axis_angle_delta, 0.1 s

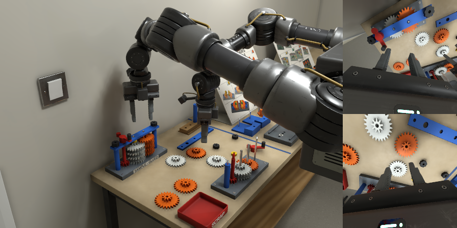R 532 -29 896, -1 0 -100, 51 -86 0, 45. L 661 154 1003, 0 0 -100, -61 -80 0, 45. Base. Camera -69 867 1487, 58 -69 -42, -77 -64 -2

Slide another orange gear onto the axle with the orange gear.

right position: 3.2 -0.7 -2.9; rotation: 0.01 -0.03 -1.00 13.5
left position: 0.0 0.0 0.0
